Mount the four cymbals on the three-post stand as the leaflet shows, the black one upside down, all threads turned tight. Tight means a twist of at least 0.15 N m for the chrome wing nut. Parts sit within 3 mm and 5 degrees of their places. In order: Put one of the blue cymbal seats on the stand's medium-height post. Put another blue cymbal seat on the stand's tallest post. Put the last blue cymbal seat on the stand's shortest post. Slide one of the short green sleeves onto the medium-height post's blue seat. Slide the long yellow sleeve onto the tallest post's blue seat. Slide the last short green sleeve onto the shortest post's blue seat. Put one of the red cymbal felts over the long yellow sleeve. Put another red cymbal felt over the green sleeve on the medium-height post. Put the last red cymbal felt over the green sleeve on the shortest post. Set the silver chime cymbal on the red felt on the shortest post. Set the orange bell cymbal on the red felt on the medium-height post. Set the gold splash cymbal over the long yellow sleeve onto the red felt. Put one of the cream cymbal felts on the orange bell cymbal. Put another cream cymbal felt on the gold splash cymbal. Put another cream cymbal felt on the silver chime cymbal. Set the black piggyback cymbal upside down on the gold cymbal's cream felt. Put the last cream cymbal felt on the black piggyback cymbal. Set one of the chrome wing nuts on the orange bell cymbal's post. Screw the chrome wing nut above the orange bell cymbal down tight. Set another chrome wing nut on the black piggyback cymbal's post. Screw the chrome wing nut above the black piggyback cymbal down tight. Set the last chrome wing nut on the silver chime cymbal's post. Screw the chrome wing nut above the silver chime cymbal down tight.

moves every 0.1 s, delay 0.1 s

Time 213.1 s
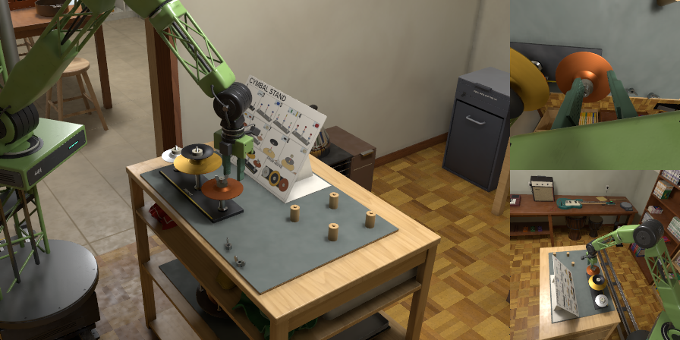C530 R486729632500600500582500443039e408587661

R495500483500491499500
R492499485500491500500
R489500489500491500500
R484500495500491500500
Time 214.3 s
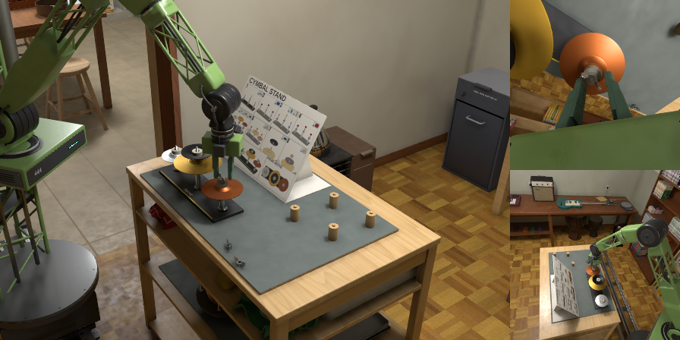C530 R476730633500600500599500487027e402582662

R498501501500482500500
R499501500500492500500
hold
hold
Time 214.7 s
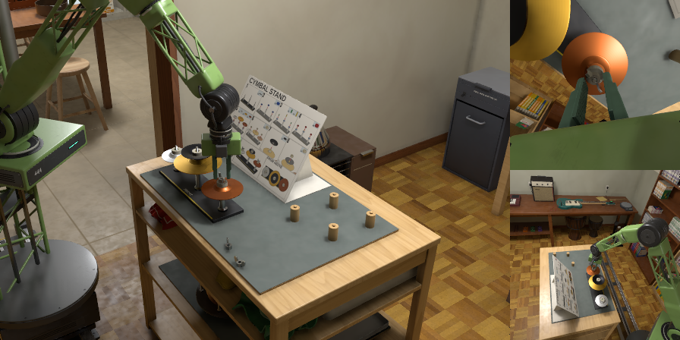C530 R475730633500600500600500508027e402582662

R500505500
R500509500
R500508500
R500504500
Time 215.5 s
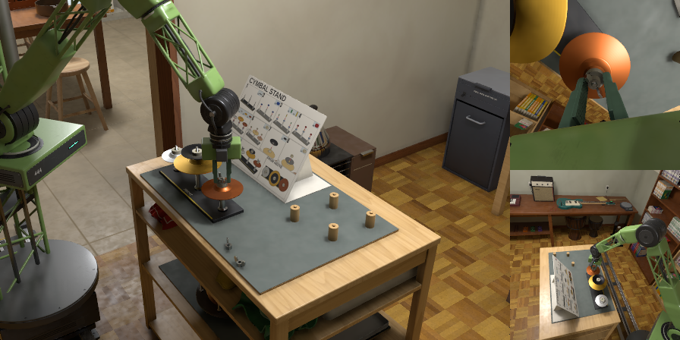C530 R475733633500600500600500508027e404583661

hold
hold
hold
hold
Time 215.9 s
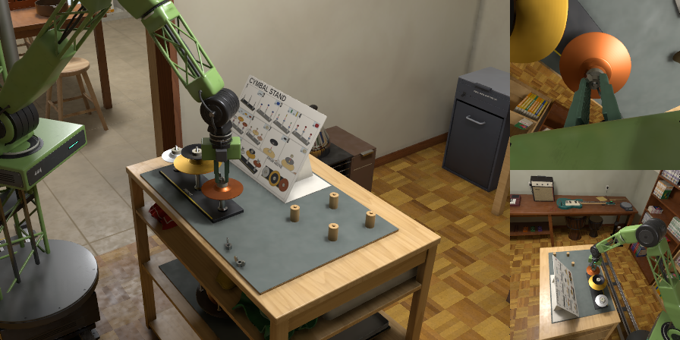C530 R475734633500600500600500508016e404584661

R501499500500503500500
R501499500500517500500
R501499500500533500500
R501499500500540500500
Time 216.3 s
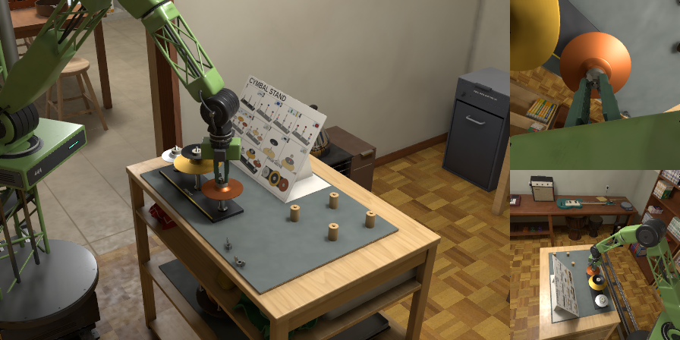C530 R475734633500600500598500482016e404584661

R501499500500541500500
R501499500500541500500
R501499500500541500500
R501499500500541500500
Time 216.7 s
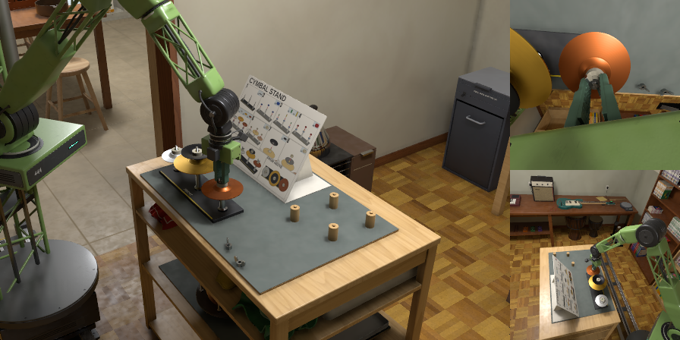C530 R475734633500600500570500428016e404584661

R501499500500541499500
R501499500500541499500
R501499500500541500500
R501499500500541500500
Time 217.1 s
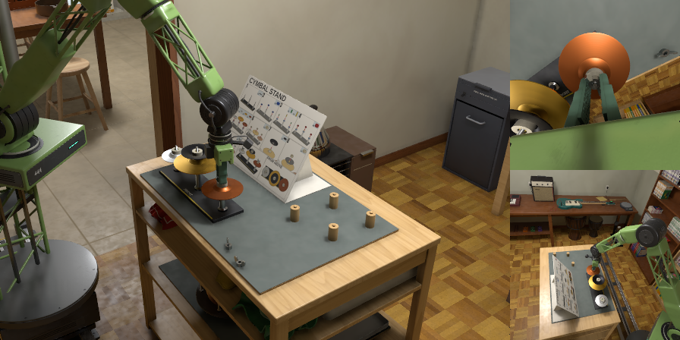C530 R475734633500600500515500401016e404584661

R501499500500539500500
R501499499500529500500
R501499499500519500500
R501499499500515499500
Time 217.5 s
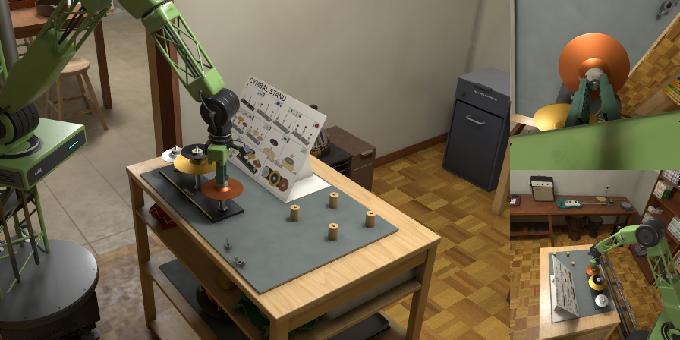C530 R475734633499600500471500404016e404584661

R501499499500514499500
R501499499500514500500
R501499499500514500500
R501499499499514500500
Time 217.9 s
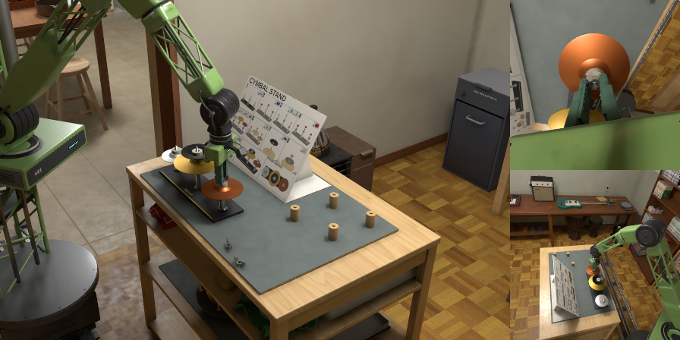C530 R475734633500600501452500412016e404584661

R501499499499522500500
R501499499500534500500
R501499499500535499500
R501499499500526499500
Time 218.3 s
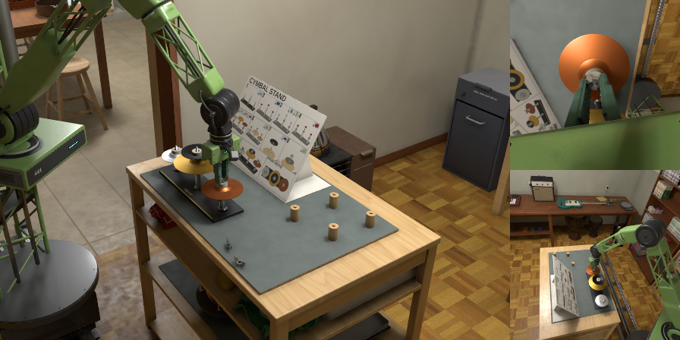C530 R475734633500600500420500439017e404584661

R501499499500518500500
R501499499500515500500
R500499500499514500500
R500499500500514500500
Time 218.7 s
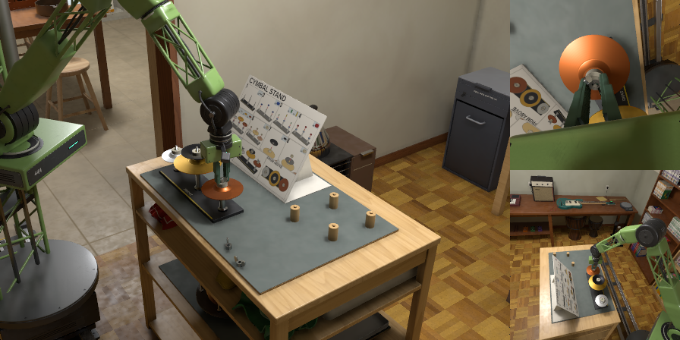C530 R475734633500600500408500460017e404584661

R501499500500514500500
R501499500500514500500
R501499500500515499500
R500500500500497500500
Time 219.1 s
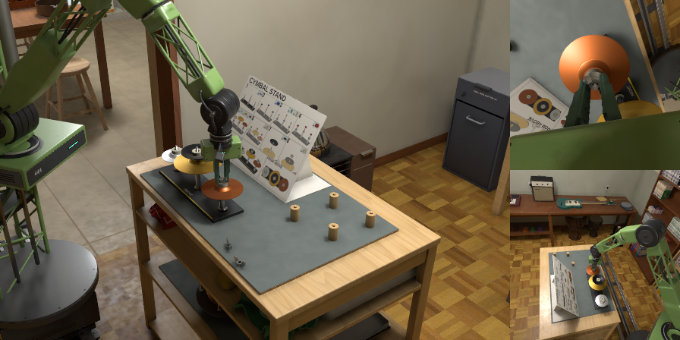C530 R475734633500600500402500479017e404584661

hold
hold
hold
hold
R500500500500507500500
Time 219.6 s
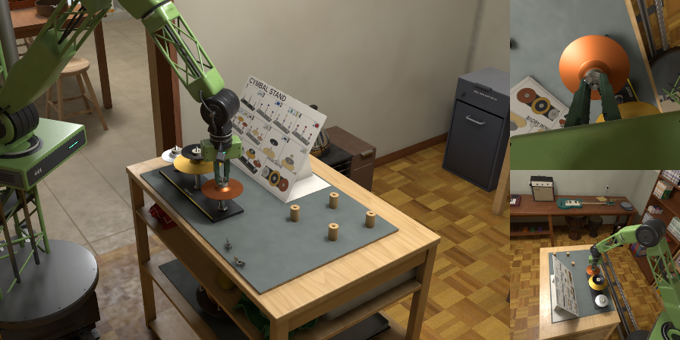C530 R475734633500600500404500471017e404584661

R500500500500513500500
R500500500500510500500
hold
hold
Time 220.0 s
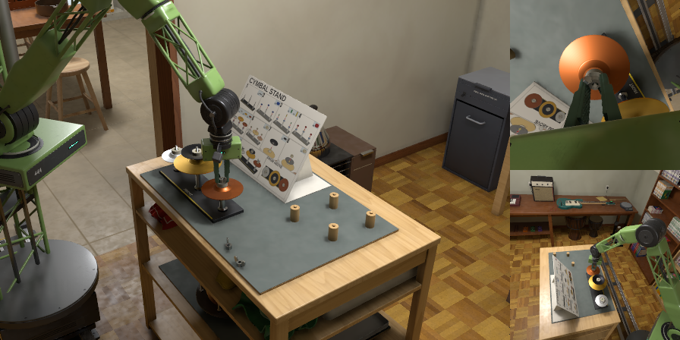C530 R475734633499600500402499482017e404584661

R500500500500501500511
hold
hold
hold
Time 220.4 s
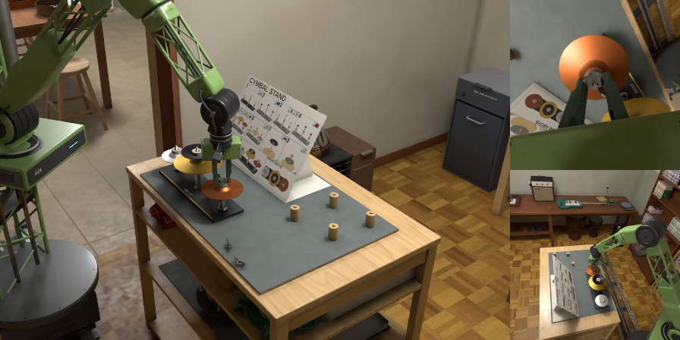C530 R475734633499600500401499483028e404584661

hold
hold
R500491500
R501481499
R502473492500498500500
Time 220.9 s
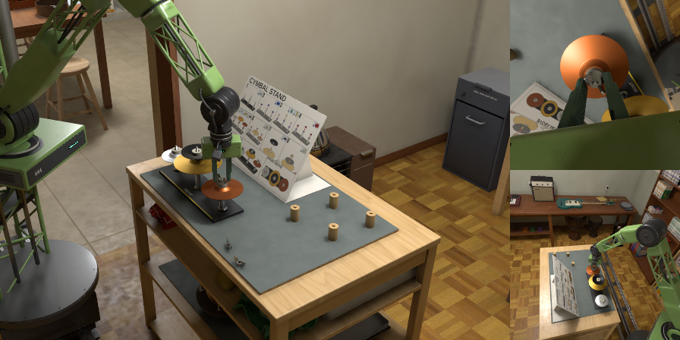C530 R475729633500600500401500483028e402582662

R504475481500496500500
R507493466500494500500
R511514454500492500500
R512527449500491500500
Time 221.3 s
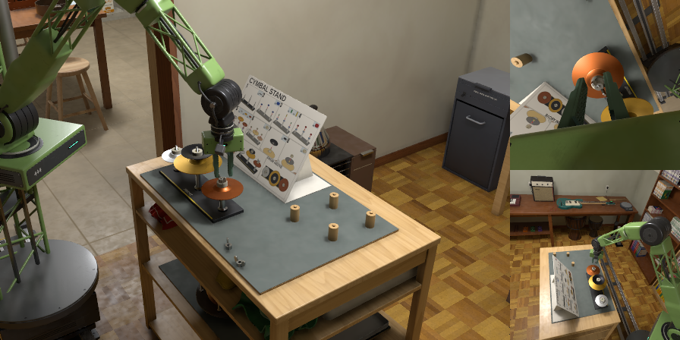C530 R478726619499600500403499474028e402584654

R511527450500491499500
R512527451500491499500
R512528450500491500500
R511528450499491500500
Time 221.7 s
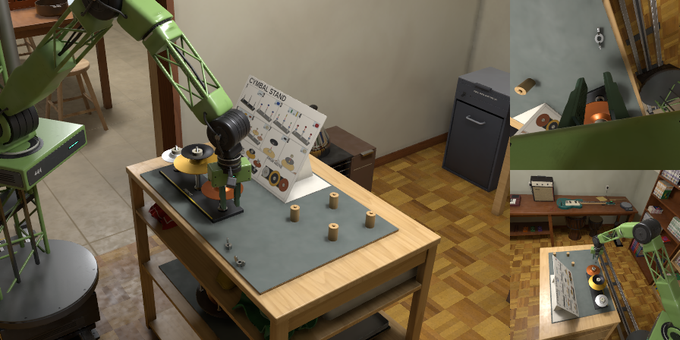C530 R484738597500600501408500461028e409598639

R511527451499491500500
R511526454499491499500
R510523459500492499500
R507516469500494500500
